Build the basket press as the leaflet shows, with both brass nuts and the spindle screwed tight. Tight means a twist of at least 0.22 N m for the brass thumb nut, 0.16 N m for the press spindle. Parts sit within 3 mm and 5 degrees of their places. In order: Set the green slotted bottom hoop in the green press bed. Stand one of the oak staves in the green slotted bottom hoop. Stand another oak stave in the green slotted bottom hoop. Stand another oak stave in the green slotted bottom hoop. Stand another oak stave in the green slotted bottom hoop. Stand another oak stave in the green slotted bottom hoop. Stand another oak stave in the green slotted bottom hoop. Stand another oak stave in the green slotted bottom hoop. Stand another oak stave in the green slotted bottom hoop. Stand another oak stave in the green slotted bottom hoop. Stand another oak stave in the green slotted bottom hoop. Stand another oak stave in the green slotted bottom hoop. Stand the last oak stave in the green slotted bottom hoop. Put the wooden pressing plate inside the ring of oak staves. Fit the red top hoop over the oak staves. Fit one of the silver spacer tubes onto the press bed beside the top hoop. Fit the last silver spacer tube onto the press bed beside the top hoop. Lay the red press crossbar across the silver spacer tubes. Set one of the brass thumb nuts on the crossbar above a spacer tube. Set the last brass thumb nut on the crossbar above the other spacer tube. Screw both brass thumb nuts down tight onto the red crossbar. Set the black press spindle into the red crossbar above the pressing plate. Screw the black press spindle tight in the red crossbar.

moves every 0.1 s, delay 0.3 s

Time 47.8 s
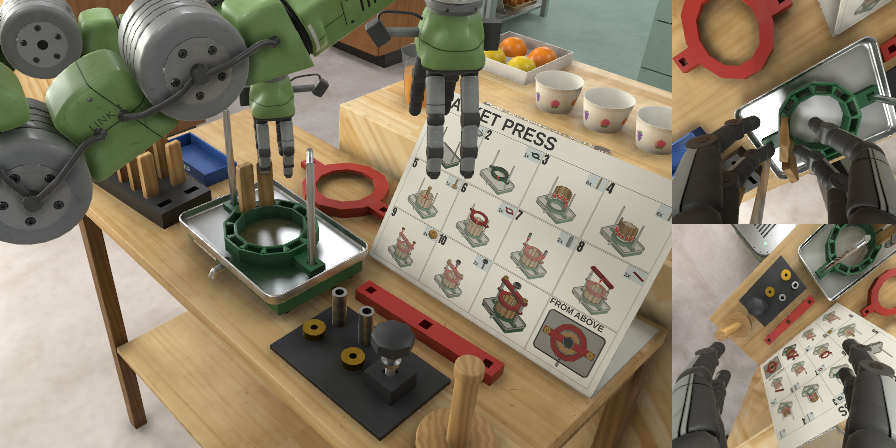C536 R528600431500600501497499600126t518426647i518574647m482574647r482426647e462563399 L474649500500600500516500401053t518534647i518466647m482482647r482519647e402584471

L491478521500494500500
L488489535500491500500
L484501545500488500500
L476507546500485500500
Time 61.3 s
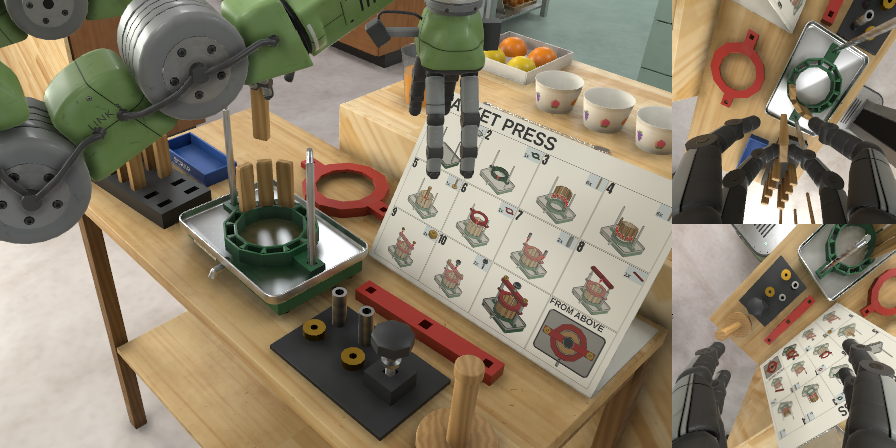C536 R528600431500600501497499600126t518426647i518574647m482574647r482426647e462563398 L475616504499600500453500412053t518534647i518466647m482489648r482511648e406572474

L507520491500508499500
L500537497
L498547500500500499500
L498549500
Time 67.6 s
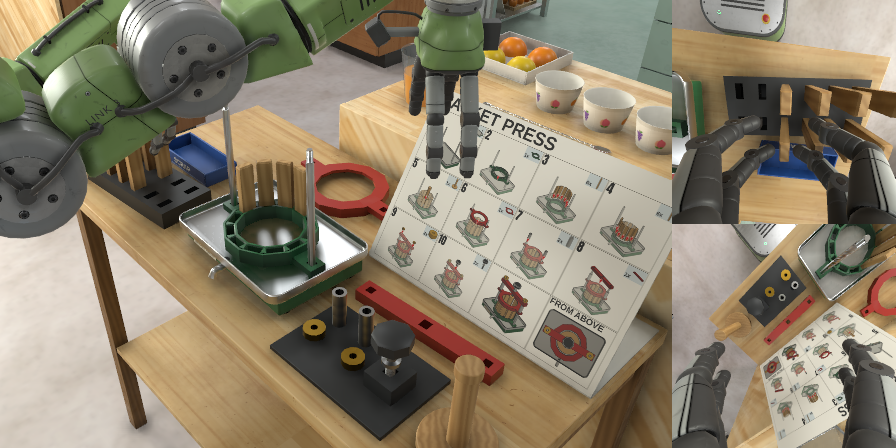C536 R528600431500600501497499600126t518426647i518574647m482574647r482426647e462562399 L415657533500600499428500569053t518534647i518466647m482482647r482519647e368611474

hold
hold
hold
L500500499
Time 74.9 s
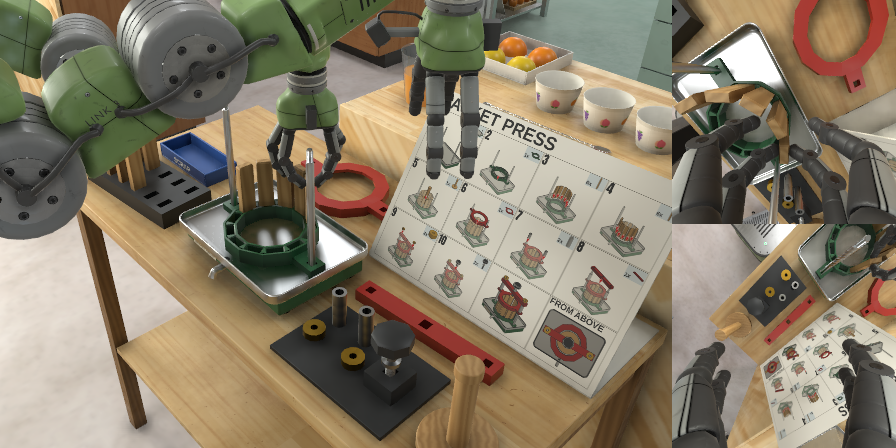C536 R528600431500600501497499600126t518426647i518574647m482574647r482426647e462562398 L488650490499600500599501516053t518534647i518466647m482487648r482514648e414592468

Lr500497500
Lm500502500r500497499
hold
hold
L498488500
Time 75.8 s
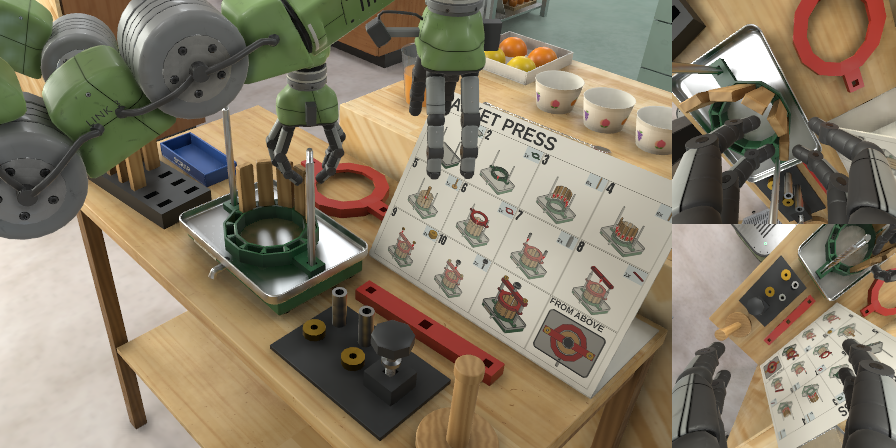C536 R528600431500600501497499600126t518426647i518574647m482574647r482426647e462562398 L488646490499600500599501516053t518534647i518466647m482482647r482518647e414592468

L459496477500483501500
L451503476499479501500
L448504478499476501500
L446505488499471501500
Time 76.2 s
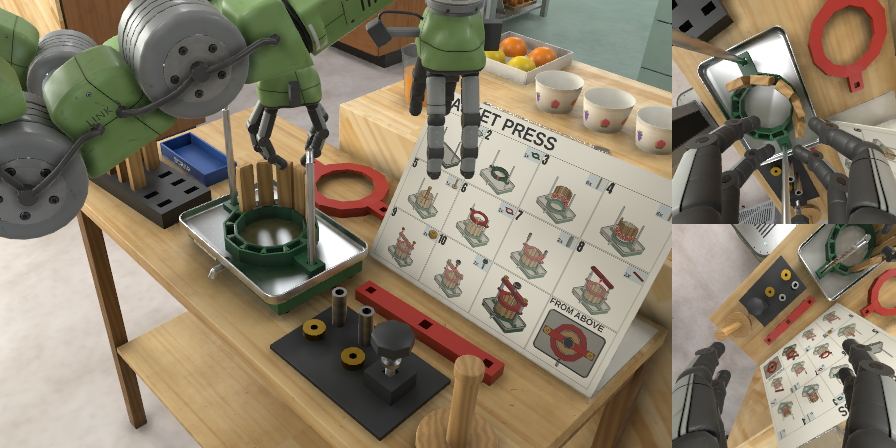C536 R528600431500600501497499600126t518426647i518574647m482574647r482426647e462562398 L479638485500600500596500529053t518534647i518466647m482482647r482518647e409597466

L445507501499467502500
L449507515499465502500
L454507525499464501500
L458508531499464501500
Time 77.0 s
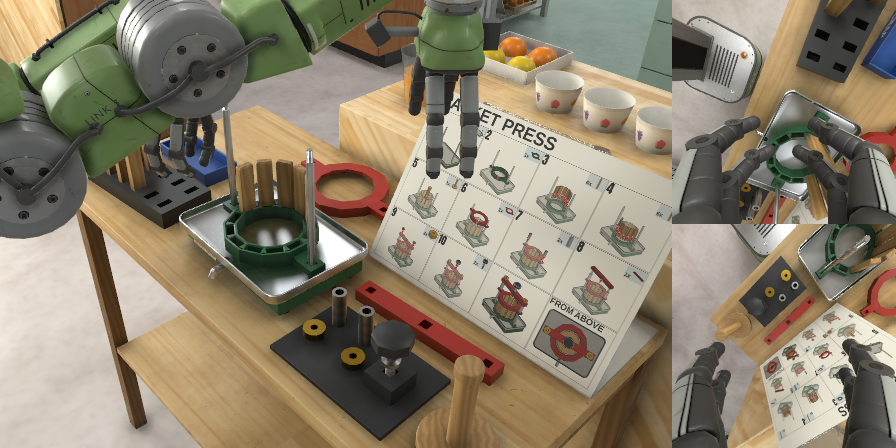C536 R528600431500600501497499600126t518426647i518574647m482574647r482426647e462562399 L438643489501600499536501593053t518534647i518466647m482482647r482518647e373607460

L464506532500465501500
L465506532501465501500
L465506532501466501500
L467505532501467501500
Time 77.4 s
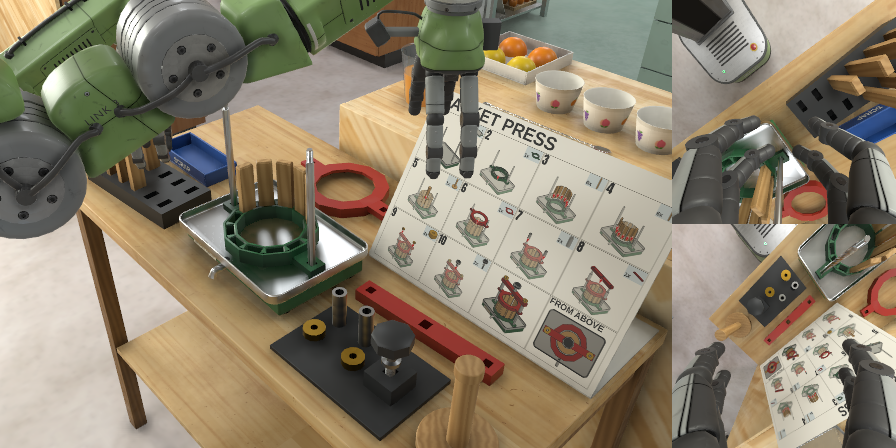C536 R528600431500600501497499600126t518426647i518574647m482574647r482426647e462562399 L423646504501600499484501599053t518534647i518466647m482482647r482518647e364608460

L471506528501470501500
L480511519501480500500
L489516509500490500500
L496517504
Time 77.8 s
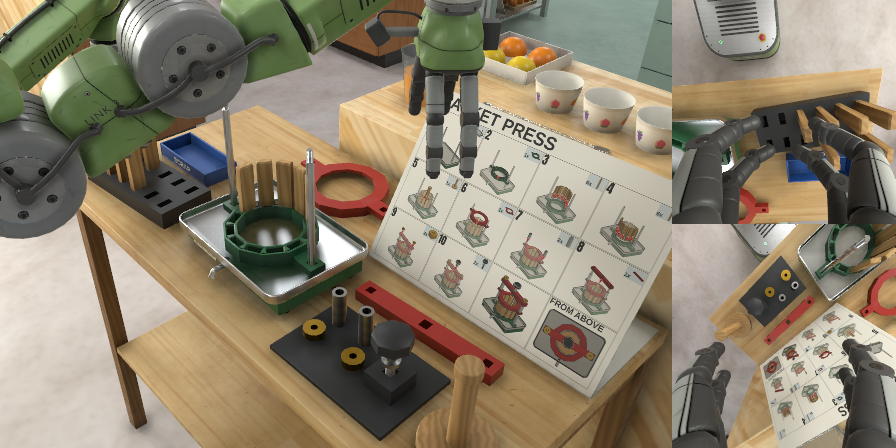C536 R528600431500600501497499600126t518426647i518574647m482574647r482426647e462562399 L409648518500600500438501579053t518534647i518466647m482482647r482518647e360608462

L499517501501499500500
L500511499
hold
hold
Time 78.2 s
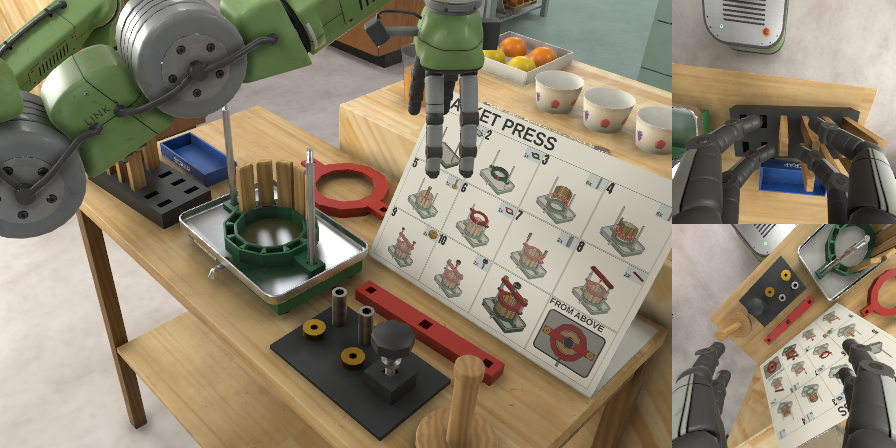C536 R528600431500600501497499600126t518426647i518574647m482574647r482426647e462562399 L405655522500600499428501569053t518534647i518466647m482482647r482518647e359610463

L499499499
Le499478499
Le500478499
L500500499
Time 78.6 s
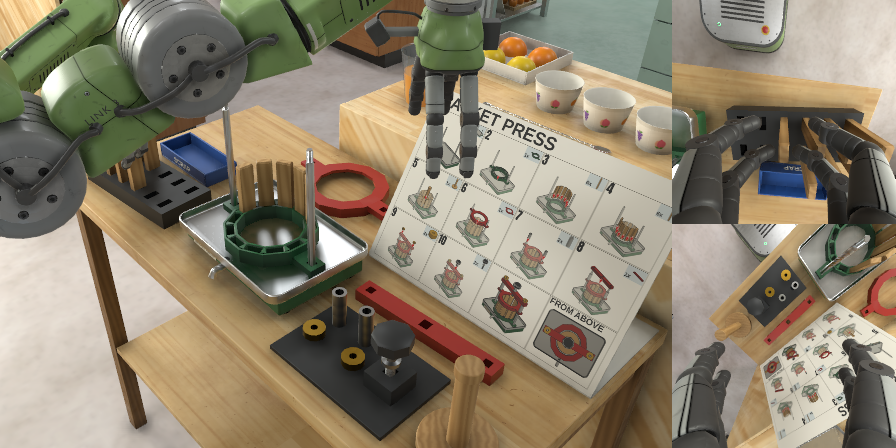C536 R528600431500600501497499600126t518426647i518574647m482574647r482426647e462562399 L405657522500600500428500569053t518534647i518466647m482482647r482518647e359611462

Le500479499
Le500478499
Le500478499
Le500478499
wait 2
Lm500510500r500490500
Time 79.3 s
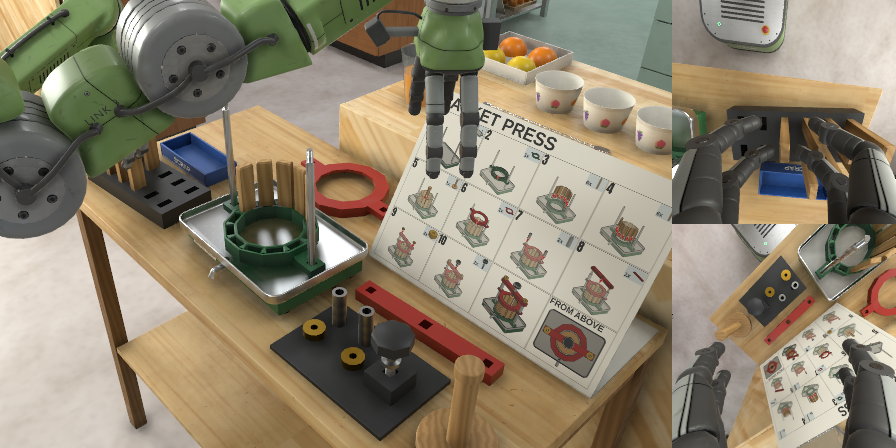C536 R528600431500600501497499600126t518426647i518574647m482574647r482426647e462562399 L405657522500600500428500569053t518534647i518466647m482482647r482518647e359611462

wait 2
Lm500507499r500493499
Lm500510497r500489497
Lm500514495r500486496
Lm500517493r500484494
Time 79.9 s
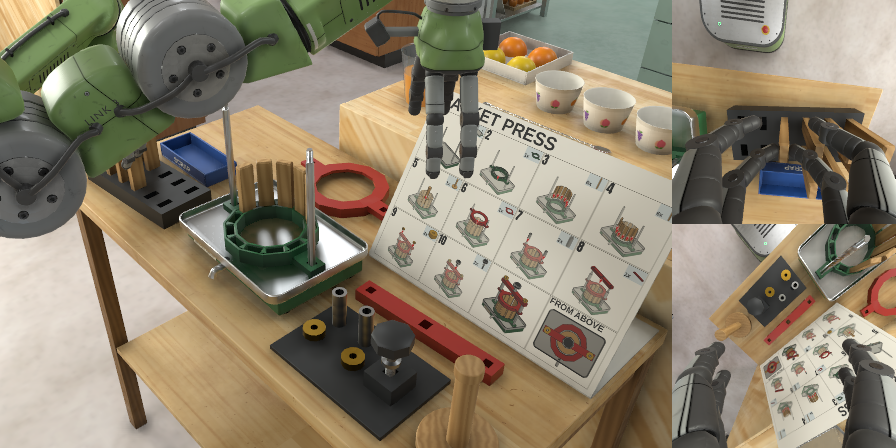C536 R528600431500600501497499600126t518426647i518574647m482574647r482426647e462562399 L405657522501600500428500569053t518534647i518466647m482488648r482512648e359611462

Lm500518492r500483493
Lr500482492
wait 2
L499487500
L499474500
L499460500
L500454499
L502462496500505501500
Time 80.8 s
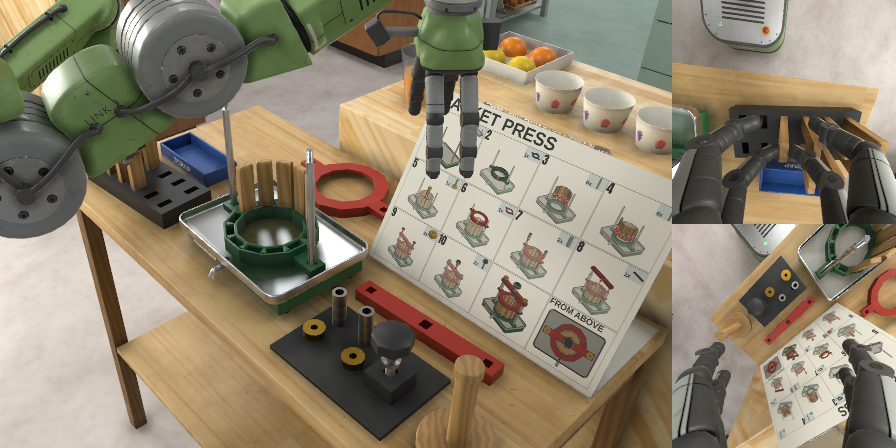C536 R528600431500600501497499600126t518426647i518574647m482574647r482426647e462562399 L405654522501600500428500569053t518534647i518466647m482489648r482511648e359610462

L506476490500511501500
L515488481499522500500
L522494473499532500500
L526496469500537500500
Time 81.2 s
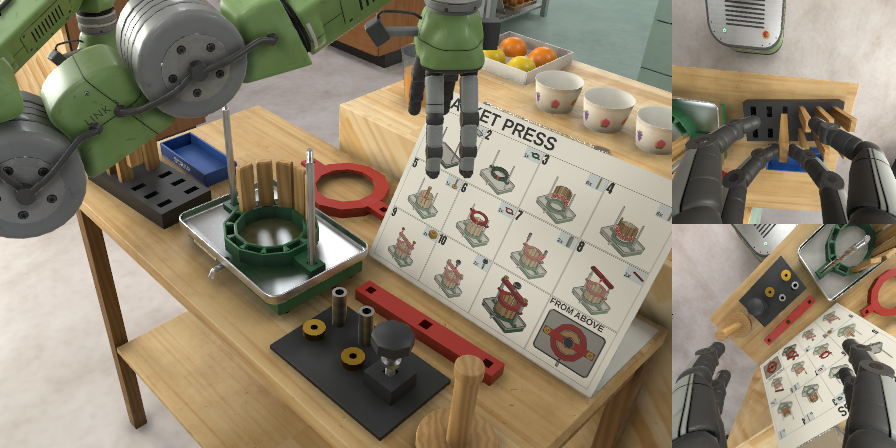C536 R528600431500600501497499600126t518426647i518574647m482574647r482426647e462562399 L406637521500600501431500573053t518534647i518466647m482489648r482511648e360601464

L528497467500539500500
L528497467499539500500
L529497468499539500500
L531497468499538499500
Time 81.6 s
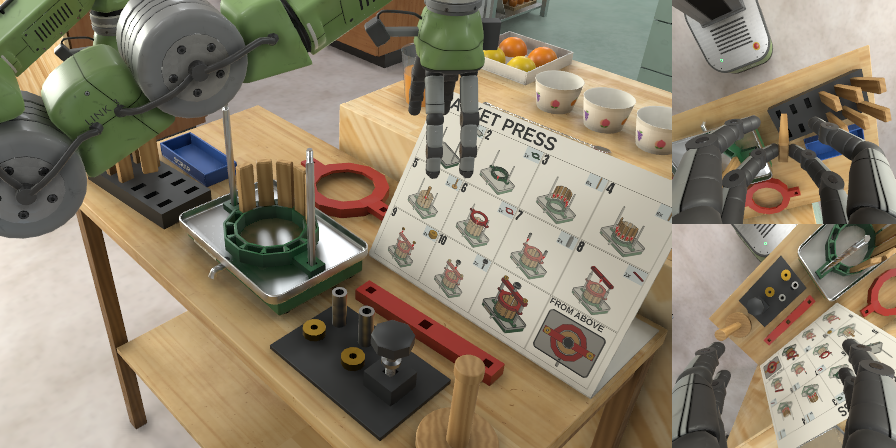C536 R528600431500600500497500600126t518426647i518574647m482574647r482426647e462562399 L416635509500600501472499596053t518534647i518466647m482489648r482511648e361600461

L531497468500538499500
L532497467500539499500
L532497467499539500500
L533496467499538500500
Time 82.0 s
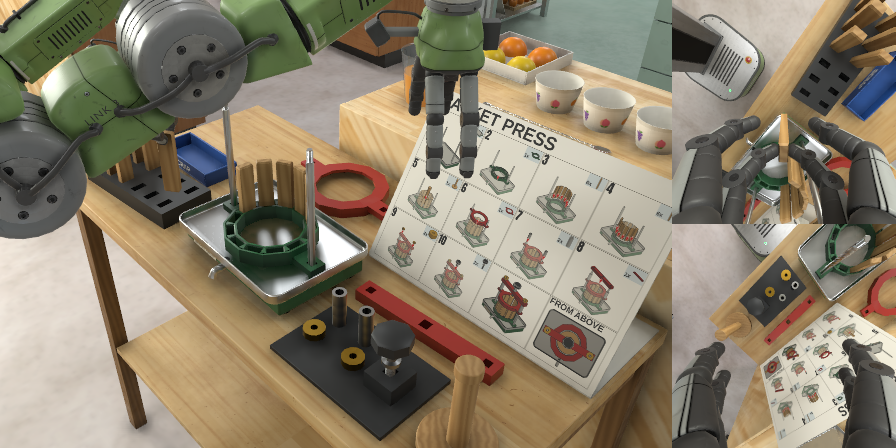C536 R528600431500600501497499600126t518426647i518574647m482574647r482426647e462562399 L429634495500600500529500596053t518534647i518466647m482489648r482511648e366599460

L535496467500538499500
L538496471500539498500
L542496478499539499500
L549496488499538499500
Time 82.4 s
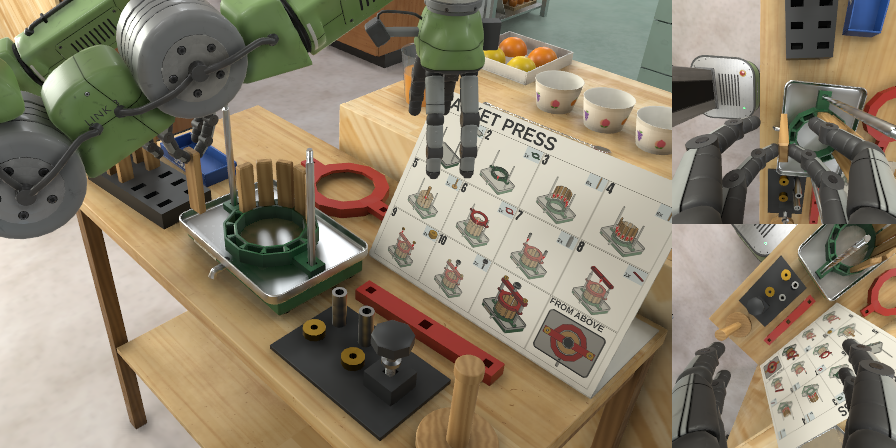C536 R528600431500600501497499600126t518426647i518574647m482574647r482426647e462562399 L443633481499600500577501563053t518534647i518466647m482489648r482511648e374598458

L554496499499536499500
L555496511499532499500
L553498519500528498500
L545505521500523497500
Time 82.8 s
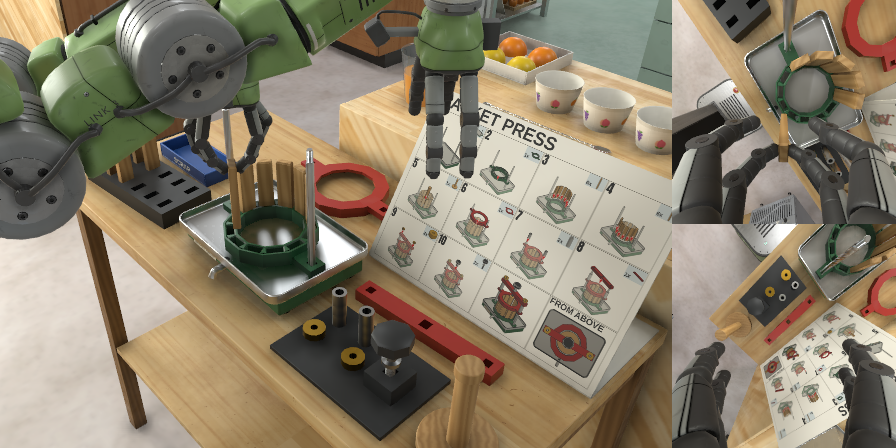C536 R528600431500600501497499600126t518426647i518574647m482574647r482426647e462562399 L463632472499600500599501511053t518534647i518466647m482489648r482511648e390597458

L535513518500518497500
L519518512500510498500
L507519506501504498500
L500513503
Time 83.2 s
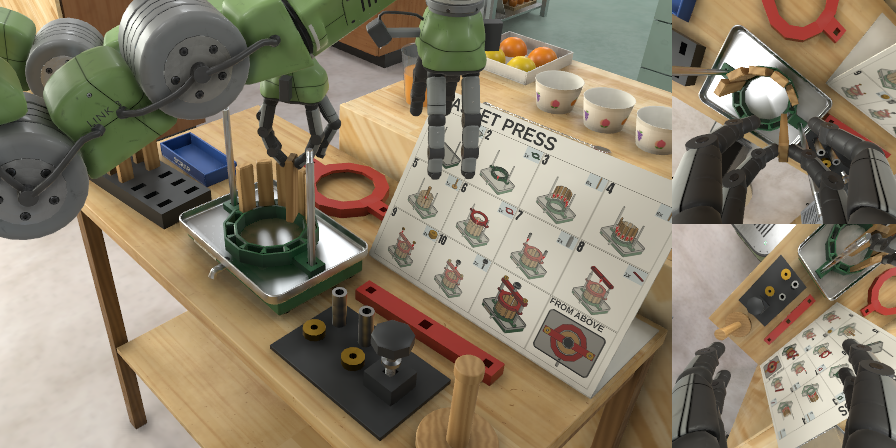C536 R528600431500600501497499600126t518426647i518574647m482574647r482426647e462562398 L485634479498600499596502471053t518534647i518466647m482489648r482511648e412592463

L498505502
hold
L498499501500500499500
hold
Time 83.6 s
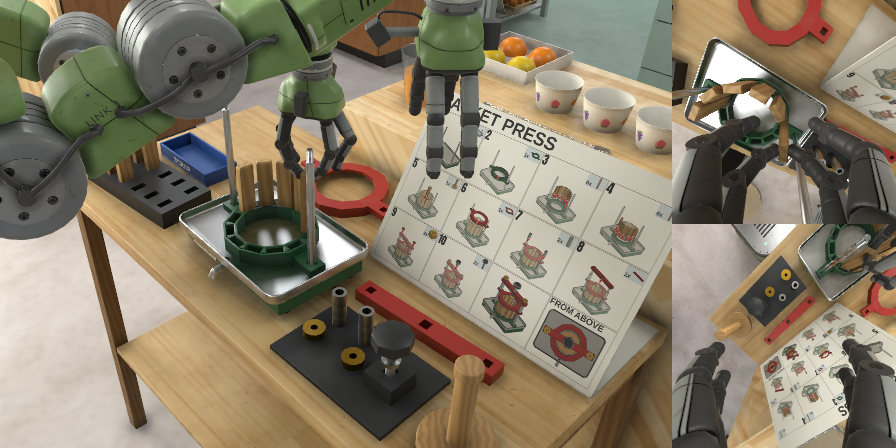C536 R528600431500600501497499600126t518426647i518574647m482574647r482426647e462562398 L489640481499600499593501464053t518534647i518466647m482489648r482511648e415590464

hold
L498499500
hold
hold
L497499500
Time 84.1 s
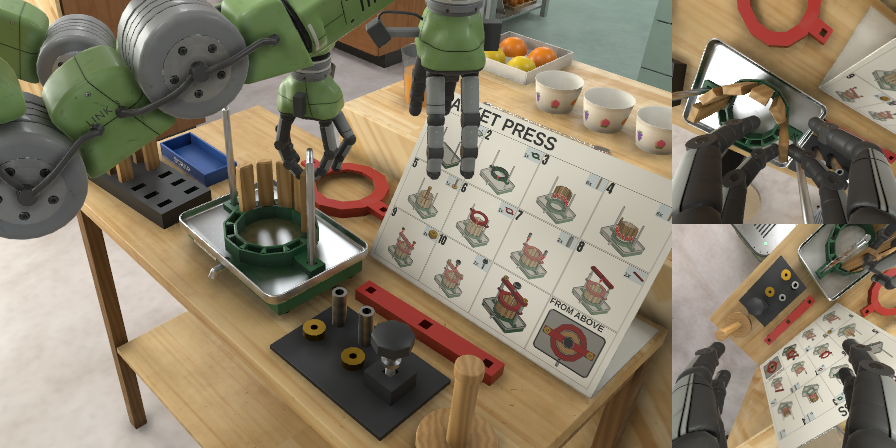C536 R528600431500600501497499600126t518426647i518574647m482574647r482426647e462562398 L489640481500600500593500464053t518534647i518466647m482489648r482511648e415591464

hold
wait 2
L498504500
L499509500
L499512500
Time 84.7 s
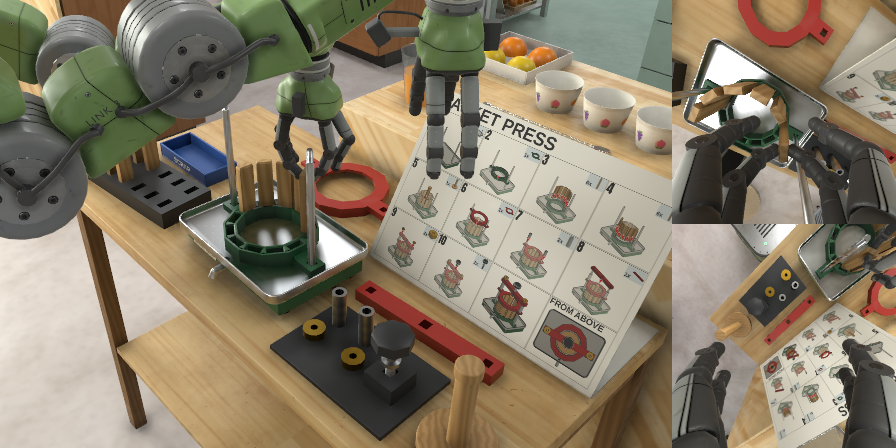C536 R528600431500600501497499600126t518426647i518574647m482574647r482426647e462562398 L489640481500600500593500464053t518534647i518466647m482489648r482511648e414592464

L498512500
L498514500
L498513500
L498507500
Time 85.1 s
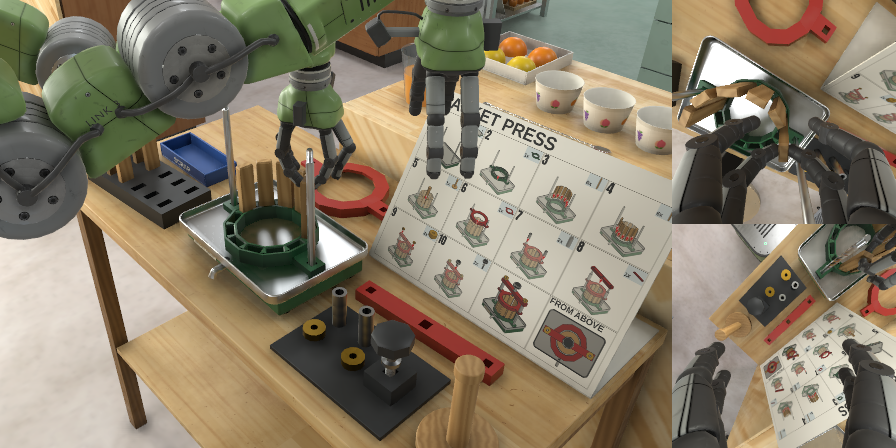C536 R528600431500600501497499600126t518426647i518574647m482574647r482426647e462562398 L489645481499600499593500464053t518534647i518466647m482489648r482511648e414592464

hold
L498500500
hold
Lm500490500r500510500
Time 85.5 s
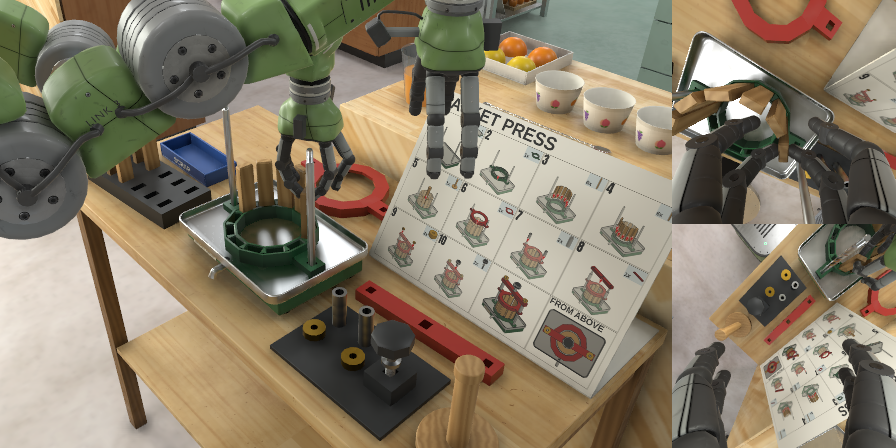C536 R528600431500600501497499600126t518426647i518574647m482574647r482426647e462562398 L489649481500600499593500464053t518534647i518466647m482489648r482511648e414593464

Lm500491499r500509499
Lm500492498r500508498
Lm500489499r500511499
Lm500493500r500507500
Lm500496501r500504501
hold
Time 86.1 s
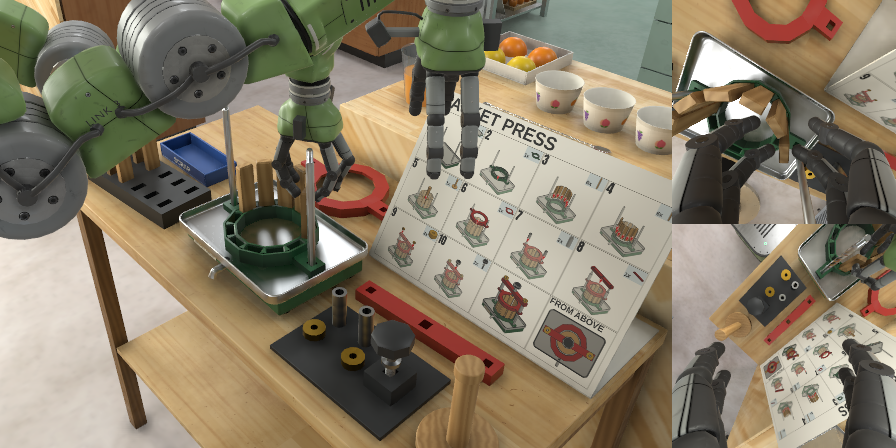C536 R528600431500600501497499600126t518426647i518574647m482574647r482426647e462562398 L489650481499600499593500464053t518534647i518466647m482481647r482518647e414593464

Lm500501500
Lr500499500
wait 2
L498487501r500500499
L497476503500499500500
L494473512500496500500
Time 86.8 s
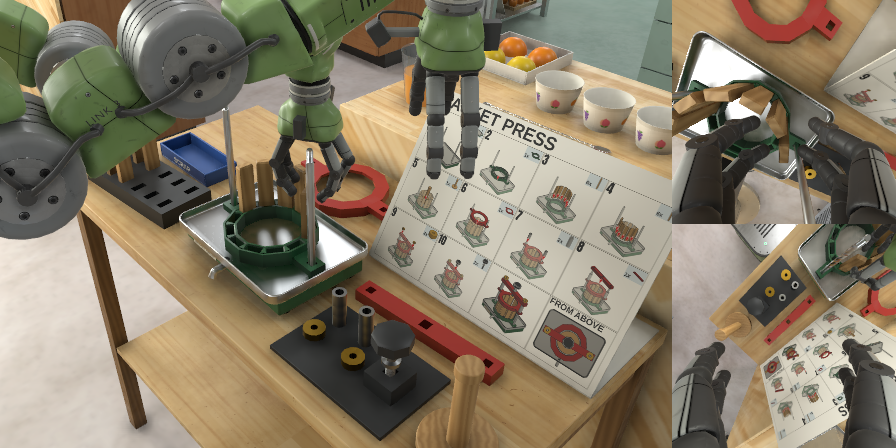C536 R528600431500600501497499600126t518426647i518574647m482574647r482426647e462562398 L489649481500600500593500464053t518534647i518466647m482476647r482524647e414593464

L490478524500493500500
L486488538500489500500
L483498547500487500500
L482503551500486500500
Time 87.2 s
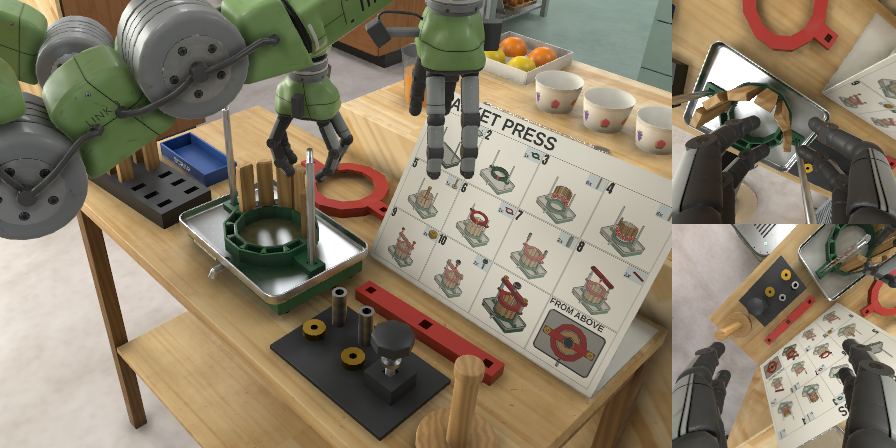C536 R528600431500600501497499600126t518426647i518574647m482574647r482426647e462562398 L488641485500600500595500468053t518534647i518466647m482476647r482524646e414592465

L480504551500485500500
L476504549500484500500
L472504546501484500500
L466505542501483500500
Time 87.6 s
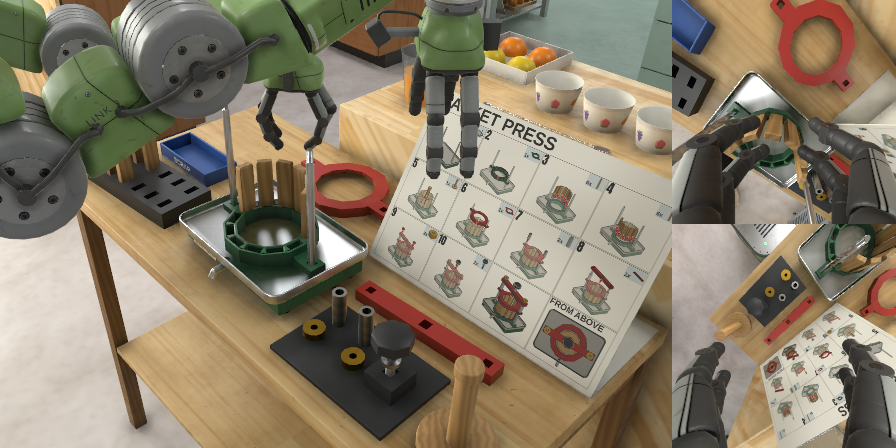C536 R528600431500600501497499600126t518426647i518574647m482574647r482426647e462562398 L482640505500600500599500487053t518534647i518466647m482476647r482524646e412591474

L460506537500482500500
L454505532500482500500
L451505526500483500500
L448505520500484501500
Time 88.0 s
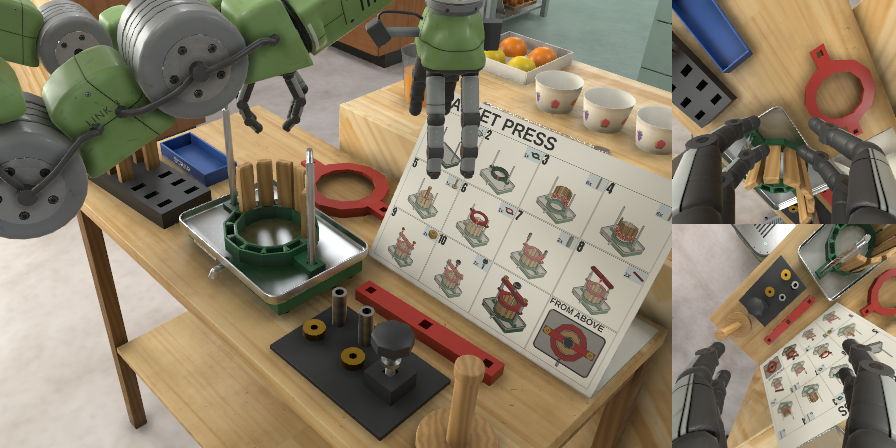C536 R528600431500600501497499600126t518426647i518574647m482574647r482426647e462562398 L470642524500600500599500513053t518534647i518466647m482476647r482524646e406592483

L446505516500484501500
L445505513500484501500
L446505512500484501500e471517496
L446505512500484501500e473515497
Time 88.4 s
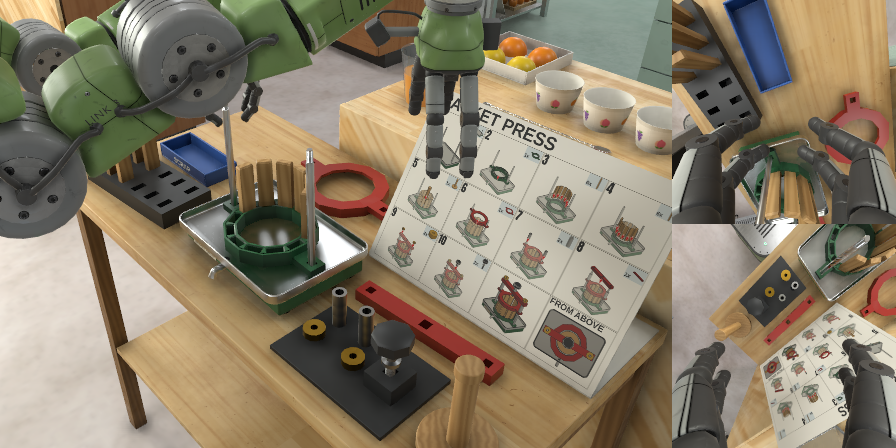C536 R528600431500600501497499600126t518426647i518574647m482574647r482426647e462562398 L449645536500600500593500537053t518534647i518466647m482476647r482524646e393600487

L446506513500484501500e474512497
L449505512500484501500e476509498
L454506510500486500500
L467510507500490501500
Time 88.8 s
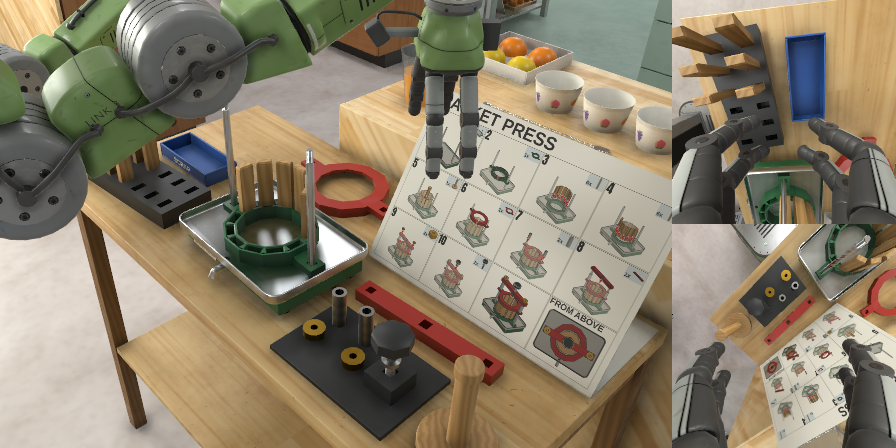C536 R528600431500600501497499600126t518426647i518574647m482574647r482426647e462562398 L426647542501600500581500558053t518534647i518466647m482476647r482524646e380608485

L482515503500495501500
L493519501
L498518500
L500510500500500500500
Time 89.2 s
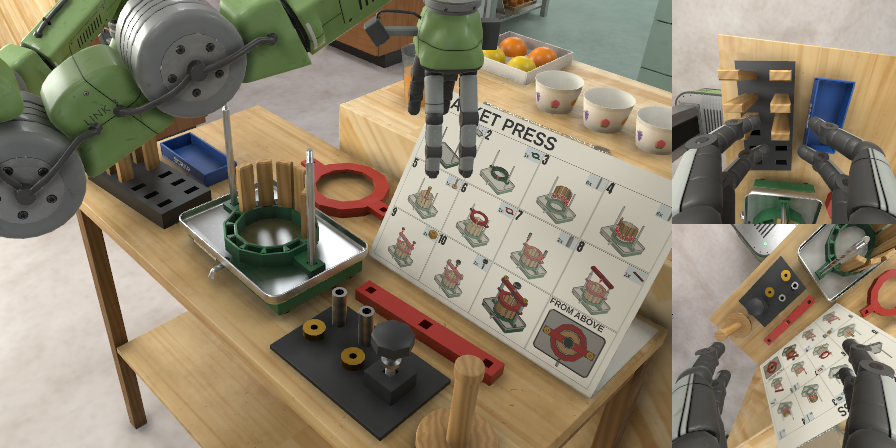C536 R528600431500600501497499600126t518426647i518574647m482574647r482426647e462562398 L409651546500600500569500572053t518534647i518466647m482476647r482524646e370612483

L500503499
hold
hold
hold
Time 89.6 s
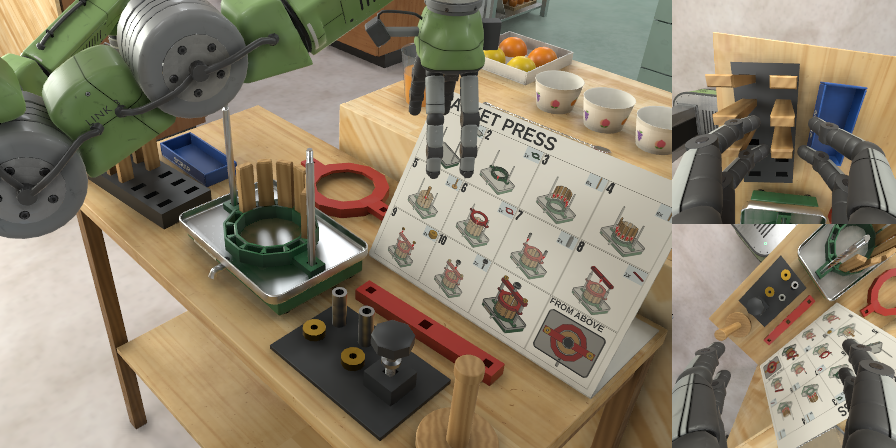C536 R528600431500600501497499600126t518426647i518574647m482574647r482426647e462562399 L408657546500600500569500572053t518534647i518466647m482476647r482524646e369614483

hold
L500499499
L501499499
hold
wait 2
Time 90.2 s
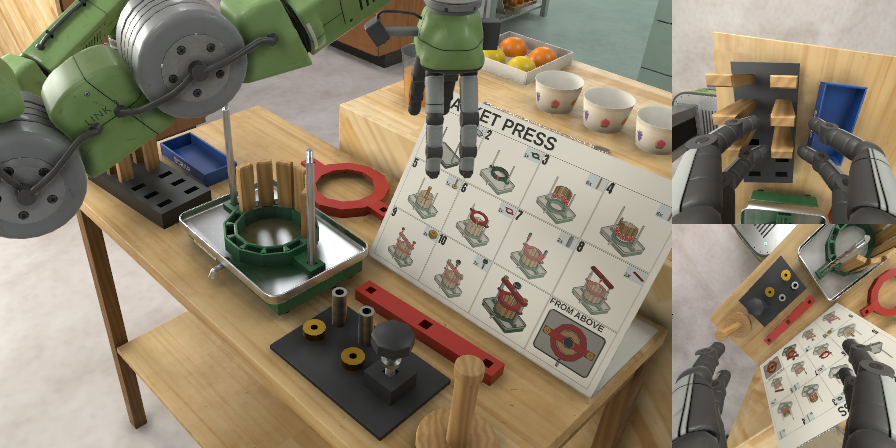C536 R528600431500600501497499600126t518426647i518574647m482574647r482426647e462562399 L408657546500600500569500572053t518534647i518466647m482476647r482524646e369614482

Lm500510501r500492502
hold
Lm500510500r500490501
Lm500512499r500488499
L499500499m500513498r500486498
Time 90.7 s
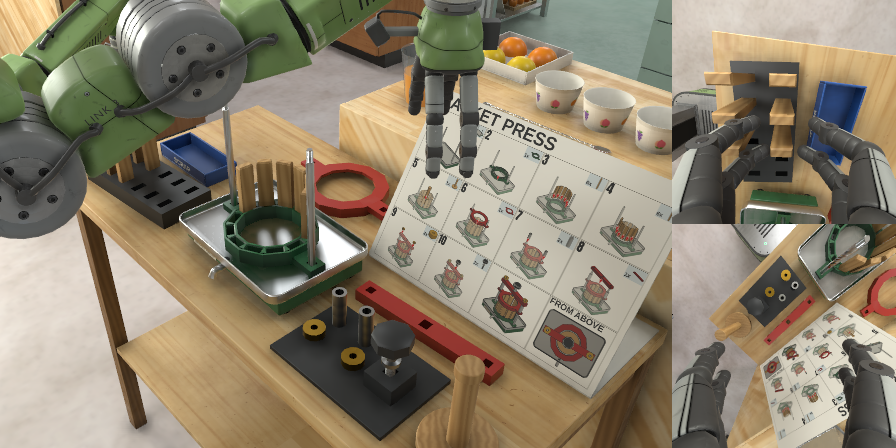C536 R528600431500600501497499600126t518426647i518574647m482574647r482426647e462562398 L409657546500600500569500572053t518534647i518466647m482477647r482523647e369614482

Lm500514497r500486497
hold
Lr500487496
hold
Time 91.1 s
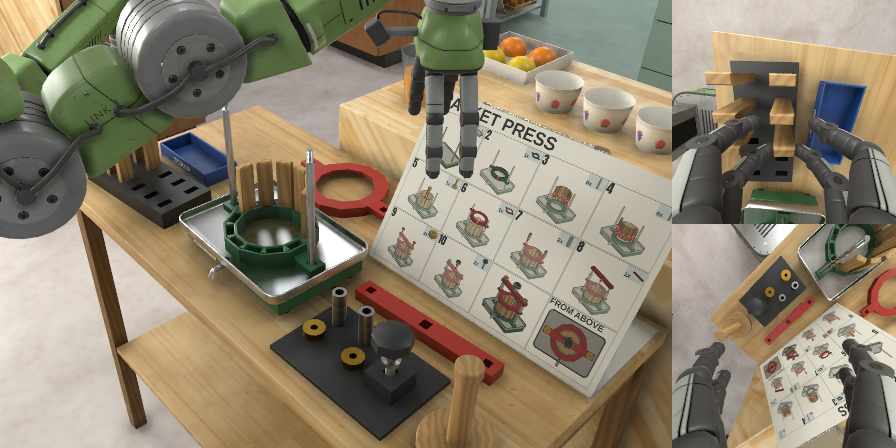C536 R528600431500600501497499600126t518426647i518574647m482574647r482426647e462562399 L409657546500600500569500572053t518534647i518466647m482482650r482519650e369614482

hold
L498488498
L497474497
L498460498
L499453498
L502461493
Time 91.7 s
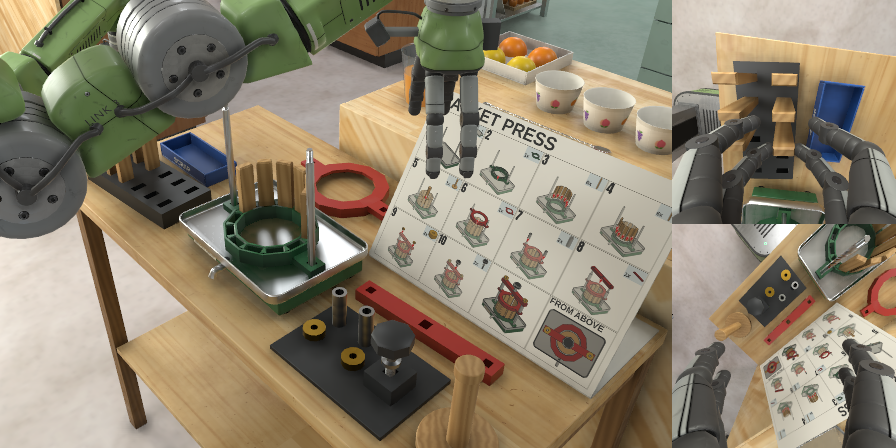C536 R528600431500600501497499600126t518426647i518574647m482574647r482426647e462562399 L408654546500600500569500572053t518534647i518466647m482482650r482519650e369614482

L505476484
L511489469499501500500
L517496456499502500500
L520499448
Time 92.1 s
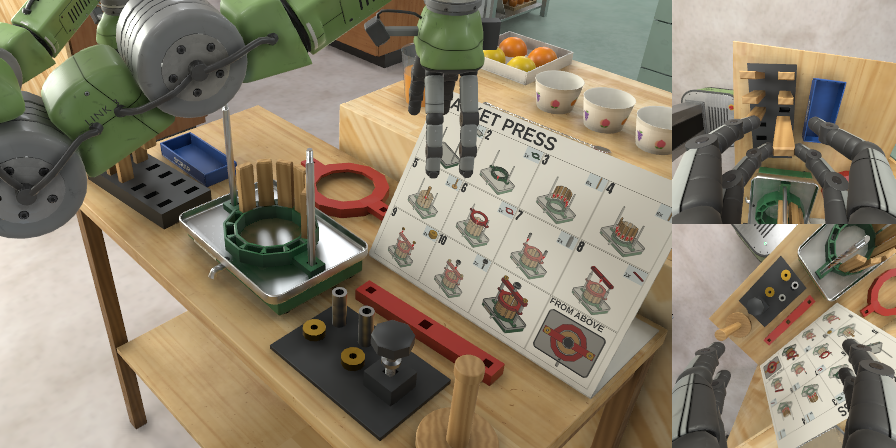C536 R528600431500600501497499600126t518426647i518574647m482574647r482426647e462562398 L409638543500600500569500572053t518534647i518466647m482482650r482519650e370604483

L520499446500502500500
L520499446
L520499447499502500500
L522500448499502500500
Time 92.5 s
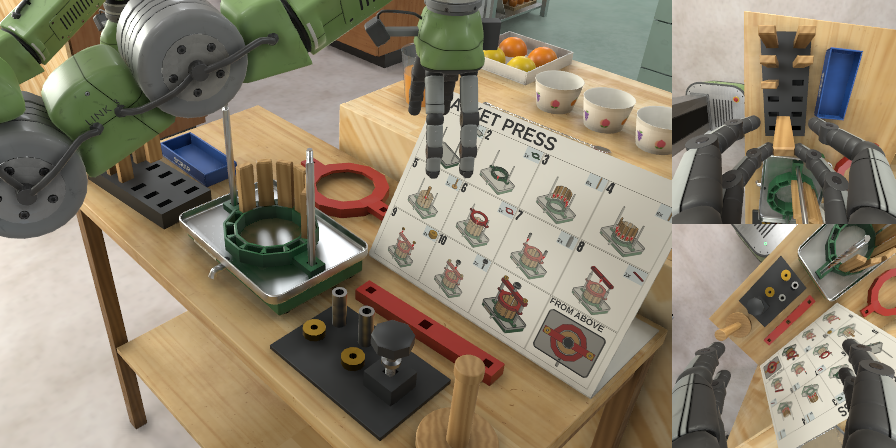C536 R528600431500600500497500600126t518426647i518574647m482574647r482426647e462562399 L416636525500600500570500571053t518534647i518466647m482482650r482519650e368601472

L524500450499502500500
L529500452
L534500455499502499500
L541499461499502499500
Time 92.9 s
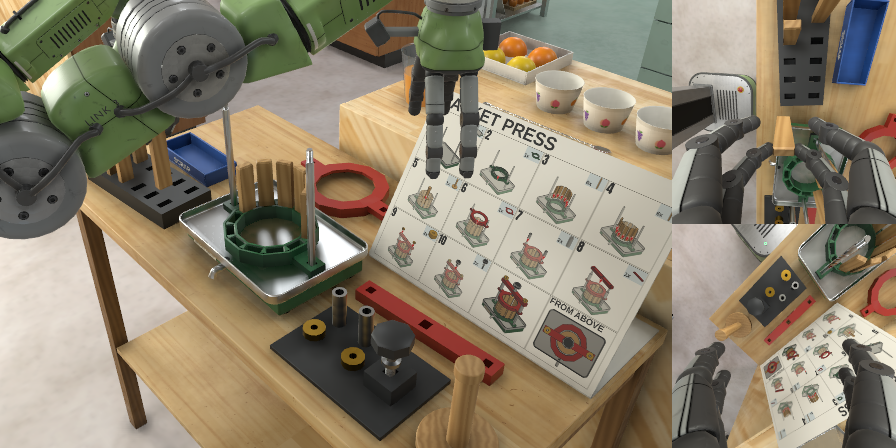C536 R528600431500600501497499600126t518426647i518574647m482574647r482426647e462562399 L425636502500600501573499569053t518534647i518466647m482482650r482519650e365601462

L546499468499502499500
L551499475499502499500
L553499481499502499500
L555499486499502499500
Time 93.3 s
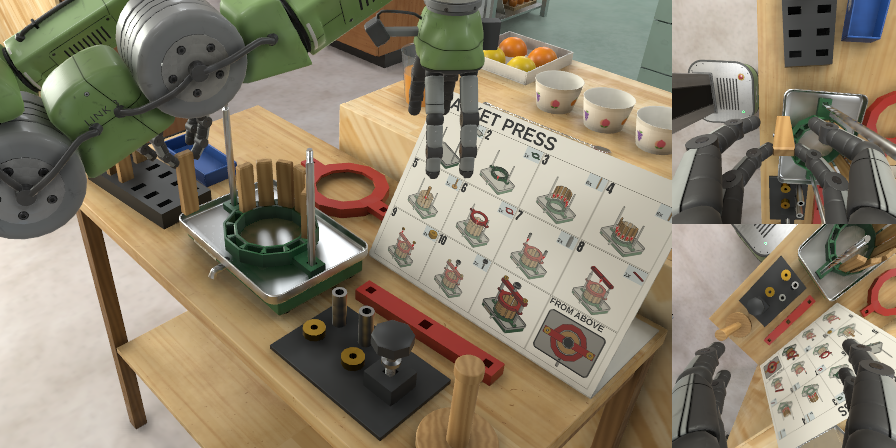C536 R528600431500600501497499600126t518426647i518574647m482574647r482426647e462562399 L440636484500600501574500567053t518534647i518466647m482482650r482519650e370599458

L555498489500502498500
L551499490
L544501491500501498500
L529507494
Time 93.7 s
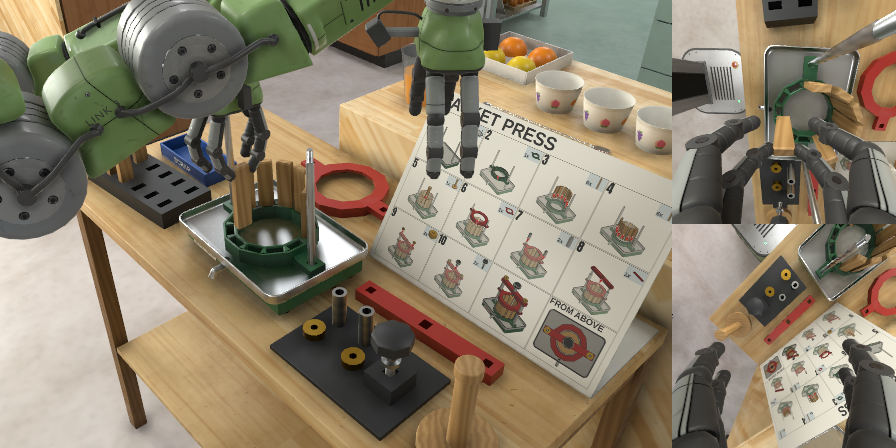C536 R528600431500600501497499600126t518426647i518574647m482574647r482426647e462562399 L463636476499600500576501565053t518534647i518466647m482482650r482519650e389595459

L514512498
L504510500
hold
Le496483499
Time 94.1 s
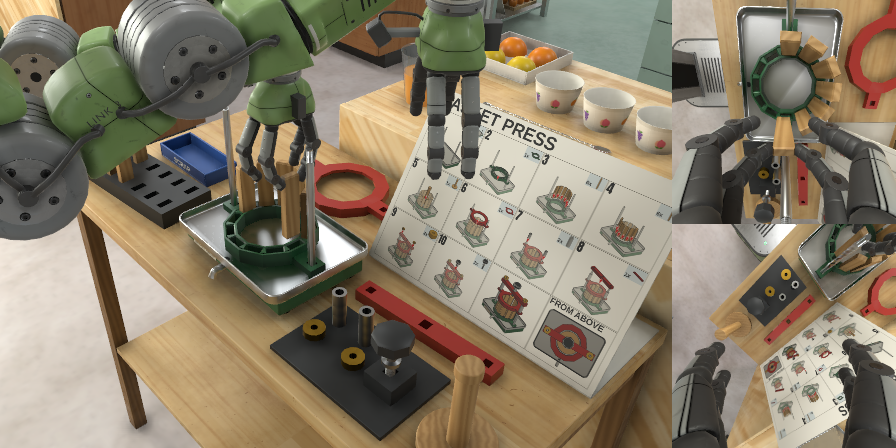C536 R528600431500600501497499600126t518426647i518574647m482574647r482426647e462562398 L479639472499600500577501564053t518534647i518466647m482482650r482519650e404590459

hold
L499499500500500499500
hold
hold
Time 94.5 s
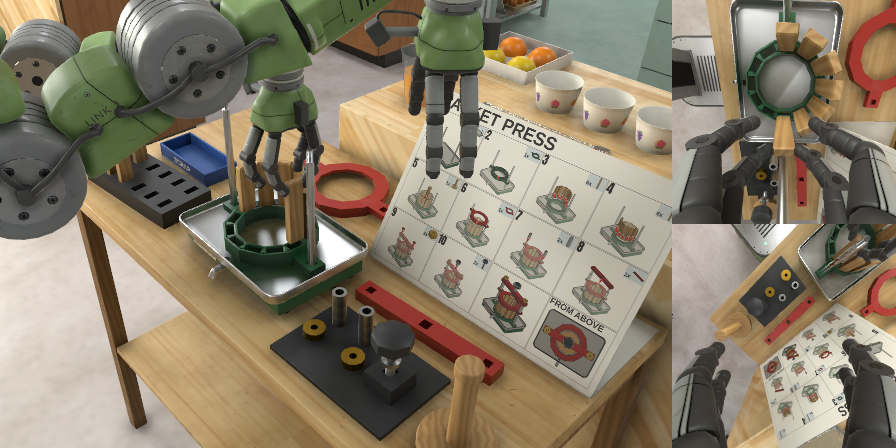C536 R528600431500600501497499600126t518426647i518574647m482574647r482426647e462562398 L480640473500600500577500564053t518534647i518466647m482482650r482519650e405591459

hold
hold
L497499501
hold
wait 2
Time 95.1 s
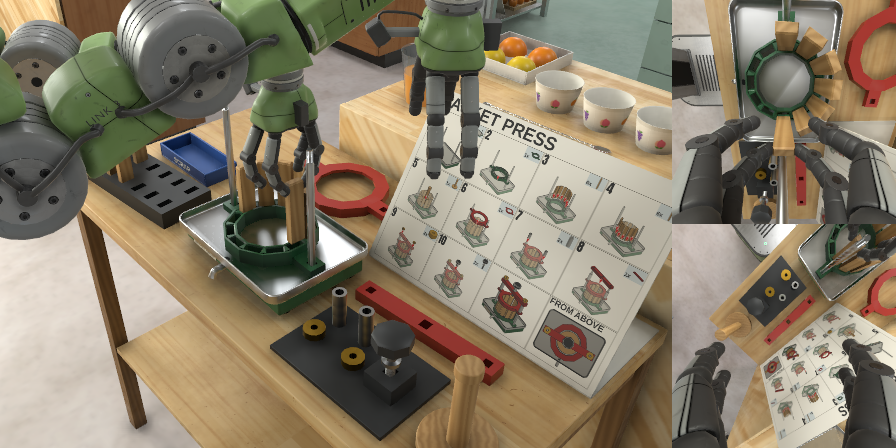C536 R528600431500600501497499600126t518426647i518574647m482574647r482426647e462562398 L480640473501600500577499564053t518534647i518466647m482482650r482519650e404591459

L498504500501501500500
L498510501
L498513501501500500500
L498512500
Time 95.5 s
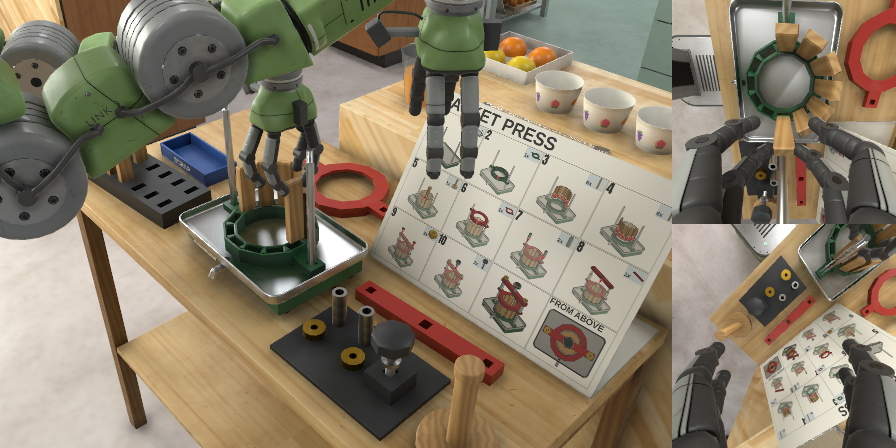C536 R528600431500600501497499600126t518426647i518574647m482574647r482426647e462562398 L480640473501600500577499564053t518534647i518466647m482482650r482519650e404592459

L498507499
hold
hold
Lm500492500r500505498
